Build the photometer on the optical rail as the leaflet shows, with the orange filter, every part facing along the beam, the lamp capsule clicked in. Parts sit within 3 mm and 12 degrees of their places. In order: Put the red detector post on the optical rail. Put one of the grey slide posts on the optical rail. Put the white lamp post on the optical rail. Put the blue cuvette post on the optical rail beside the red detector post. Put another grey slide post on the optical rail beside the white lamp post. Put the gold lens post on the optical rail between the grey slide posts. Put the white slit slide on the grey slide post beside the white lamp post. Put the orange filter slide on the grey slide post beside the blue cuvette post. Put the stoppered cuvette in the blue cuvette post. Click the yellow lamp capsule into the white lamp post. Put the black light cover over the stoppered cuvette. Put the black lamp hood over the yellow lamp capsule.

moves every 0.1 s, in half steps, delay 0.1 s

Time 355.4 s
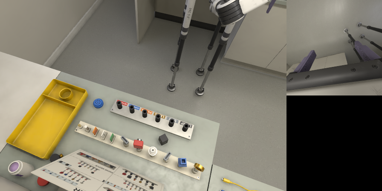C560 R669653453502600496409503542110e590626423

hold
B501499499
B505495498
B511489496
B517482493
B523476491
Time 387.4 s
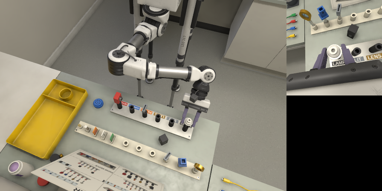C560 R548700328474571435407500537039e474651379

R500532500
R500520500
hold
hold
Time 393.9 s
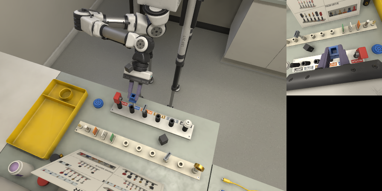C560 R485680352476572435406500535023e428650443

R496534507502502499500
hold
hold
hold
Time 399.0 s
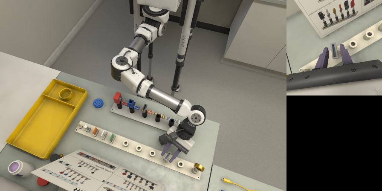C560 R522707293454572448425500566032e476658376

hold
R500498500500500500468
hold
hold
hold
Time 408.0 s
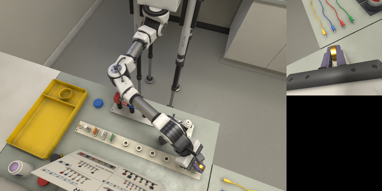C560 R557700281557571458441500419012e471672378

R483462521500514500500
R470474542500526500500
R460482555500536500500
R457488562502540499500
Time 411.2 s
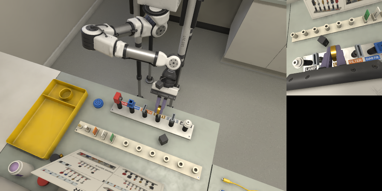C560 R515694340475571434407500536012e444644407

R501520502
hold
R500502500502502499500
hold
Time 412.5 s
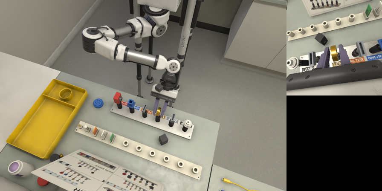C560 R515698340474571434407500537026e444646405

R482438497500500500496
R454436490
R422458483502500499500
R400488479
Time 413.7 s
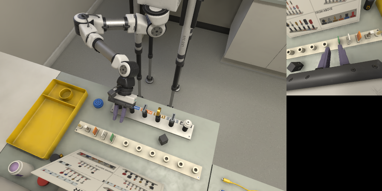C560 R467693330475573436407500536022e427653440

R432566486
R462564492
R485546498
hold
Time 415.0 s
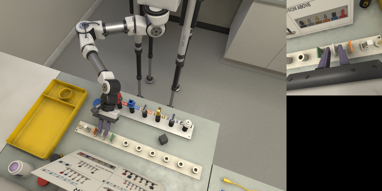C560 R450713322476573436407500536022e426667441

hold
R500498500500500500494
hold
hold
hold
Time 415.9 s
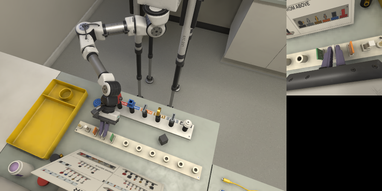C560 R450713321475573437407500536010e426667441

hold
R500500500500500500497
hold
hold
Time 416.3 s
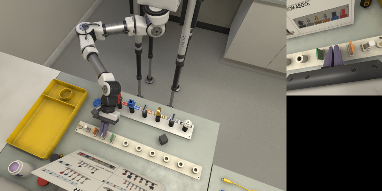C560 R450713321475573437407500536003e426667441

R500498500500500500504
R500486500
R500470500
R508452498e501468498
R519438493e504458491
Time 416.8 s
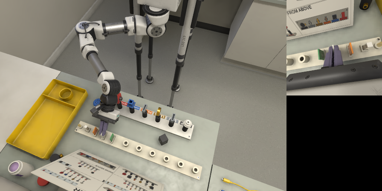C560 R450710321475573437407500536003e426666441

R546428485
R571428480
R595436481
R603448489
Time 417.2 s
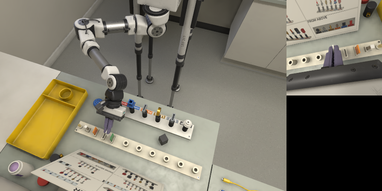C560 R460696319475573437407500536003e428657435

R608460500
R613468509
R614478520
R615484525
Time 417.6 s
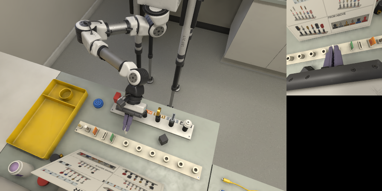C560 R483688319475573436407500536003e433650423

R613490532
R612496535e542470442
R610498537
R611500539
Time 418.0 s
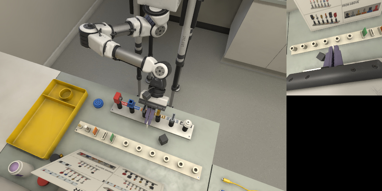C560 R505686326475573436407500536003e441645411

R609500540
R602500535
R581500529
R555500520
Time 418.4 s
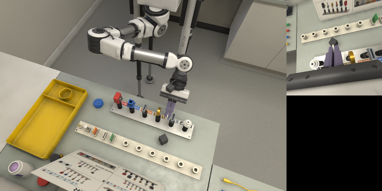C560 R527686333476573436407500536003e453640398

R528502511
hold
hold
hold
hold
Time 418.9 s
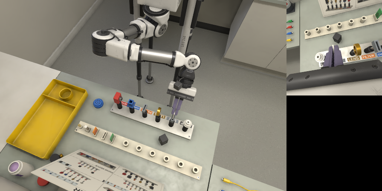C560 R532686335476573436407500536003e458639393

R500508500
R500518500
R500522500
R500520500
R500520500
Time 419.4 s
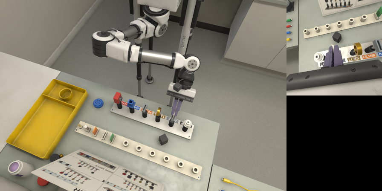C560 R532689335476573436407500536003e458640393

R500520500
R500514500
hold
hold
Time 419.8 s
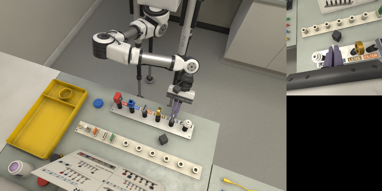C560 R532692335476573436407500536003e458642392

hold
R500502500500500500515
hold
hold
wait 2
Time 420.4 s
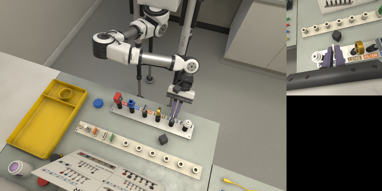C560 R532692335476573436407500536016e458642392

R500500500
R500486500
R498458499
R477446498500500500504
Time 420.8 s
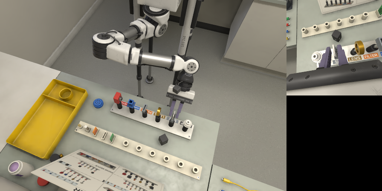C560 R532692335476573436407500536018e458641392

R439456497
R405480496
R391502496
R389518496
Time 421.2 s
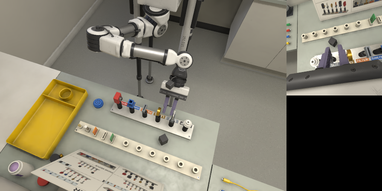C560 R521684335476573436407500536022e450639401

R388524495
R388524494502500499500
R388522494
R389522496
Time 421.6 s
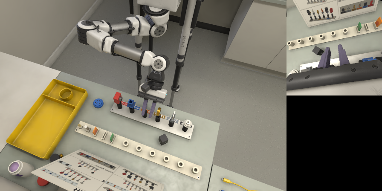C560 R499688334476573437407500536022e436646419

R389522496
R388522494
R388522494
R388522494
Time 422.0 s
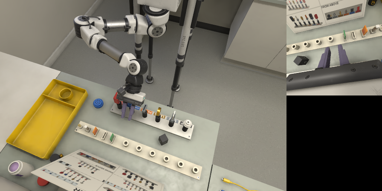C560 R476692333476574437407500536022e429653435

R389522496
R391526496
R395536497
R416546497
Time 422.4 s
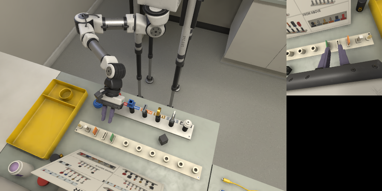C560 R454697332476574437407500536022e425659448

R449548498
R479540498
R494520500
hold
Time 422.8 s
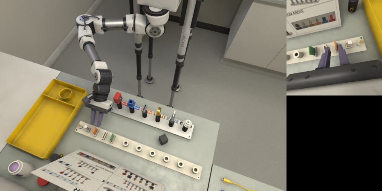C560 R442706331476574437407500536022e425665453

hold
hold
R495516489502500499500e500500492
R490532478
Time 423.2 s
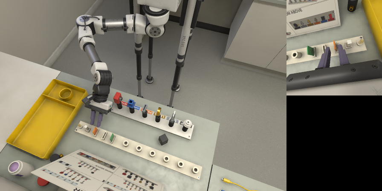C560 R441706331475574437407500536022e425666453

R487538470
R490532474
R496518485
R499508496
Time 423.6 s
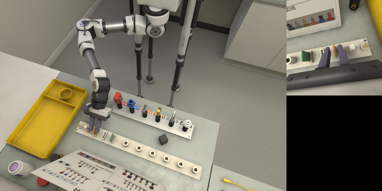C560 R439713326476575438407500536022e425668448

hold
R500500500500498500494
hold
hold
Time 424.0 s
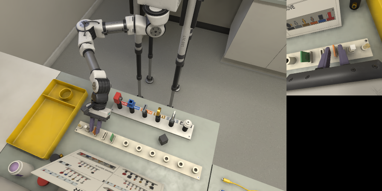C560 R439714325476574438406500535022e425669448

hold
R500500500500500500494
hold
R500500500500500500497
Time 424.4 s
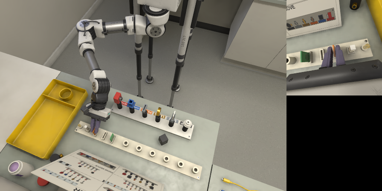C560 R439713325476574438406500535010e425669448

hold
R500498500500500500497
R500488500
R500474500
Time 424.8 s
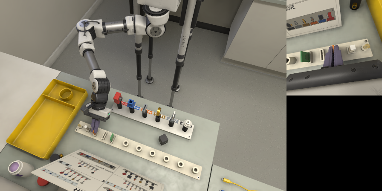C560 R439713325476574438406500535003e425669448

R504458501500500500504
R512448505
R535440513
R558440521500502500500
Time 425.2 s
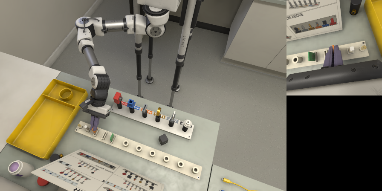C560 R441705326476574438406500535003e425665448

R579450529
R590464532
R597474535
R597478535e508466477
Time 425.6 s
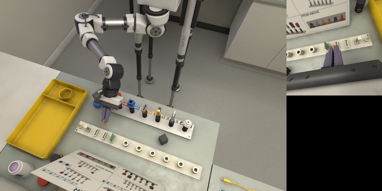C560 R457695332475574437407500536003e426658447

R598478537
R598478537
R598478537
R597480535
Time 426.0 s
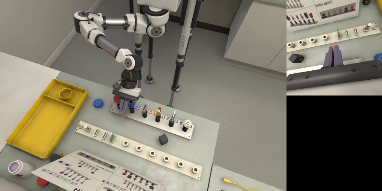C560 R477691340476574437407500536003e427652442

R595480533
R586482532502502499500
R567486524
R546490516
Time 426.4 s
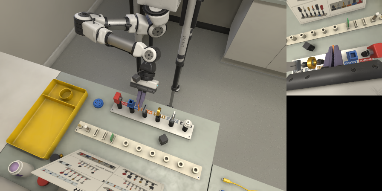C560 R495687346475574438407500537003e431646431

R523494506
hold
R500502500
hold
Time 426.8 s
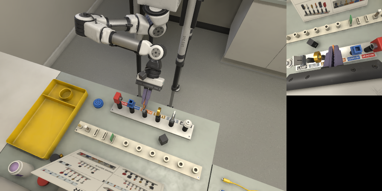C560 R499686348475575438407500537003e434643426

hold
R498508501498500501500
R496518501
R498522501
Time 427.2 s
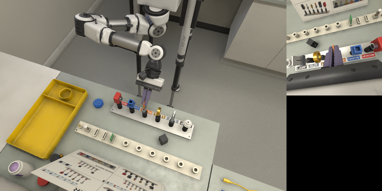C560 R499687348475574438407500537003e434643427

R500520500
R500520500
R500522500
hold
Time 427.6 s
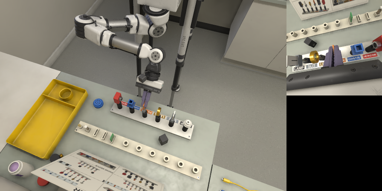C560 R499691348475574437407500537003e433645426

R500506500
hold
hold
R500502500500500500515
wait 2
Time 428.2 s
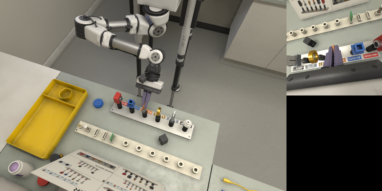C560 R499692348475574437407500537003e433646426

hold
hold
R500500500
R499484498
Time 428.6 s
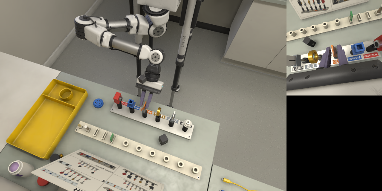C560 R499693348475574437407500537018e433646426

R498456499
R474446495500502500512
R434462488
R401490480500500500500
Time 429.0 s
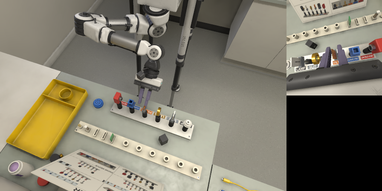C560 R496685347475574437407500537018e433644428

R388514478
R388526480500498500500
R388532480
R388530480
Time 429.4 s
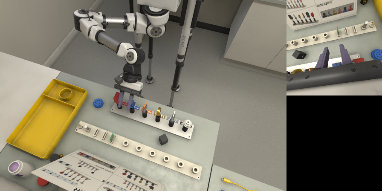C560 R474688343475574438407500537030e427651444

R388530480
R388530480
R388530478
R390536479
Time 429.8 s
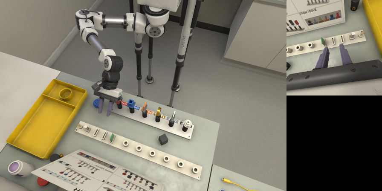C560 R451694339475574438407500536030e425659455

R397544482e498530521
R419552486e498530515
R448552492
R476542496
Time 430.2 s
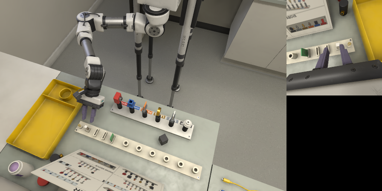C560 R432703335475574438407500537030e425665459

R493522498
hold
R502498499
hold
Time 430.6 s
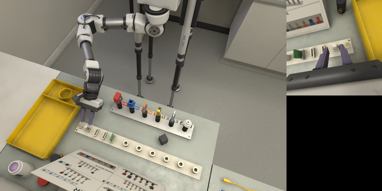C560 R430707335475574438407500537030e425669459

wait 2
R497514488500498500500
R492528479500496500500
R490534474
R490530478
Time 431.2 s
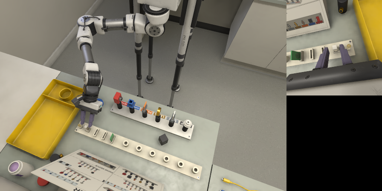C560 R429710332476574437406500535030e425670458

R494518487
hold
hold
R500500500500500500496
R500500500
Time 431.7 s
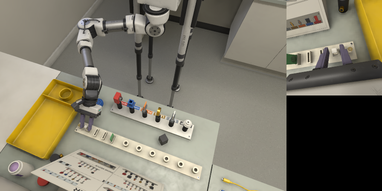C560 R428714330476574437406500535030e425672455

hold
hold
R500500500500500500496
hold
R500500500500500500496
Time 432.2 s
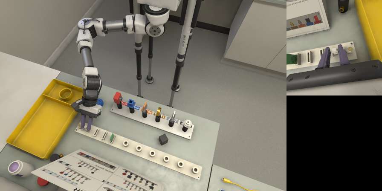C560 R428714330476574437406500535023e425672455

hold
R500500500500500500496
hold
R500500500500500500496
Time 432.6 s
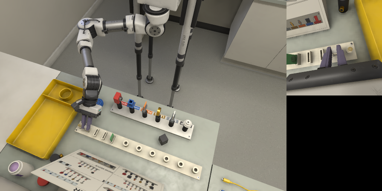C560 R428714330476574437406500535015e425672455

hold
R500500500500500500497
hold
R500498500
R500486500
R501470502
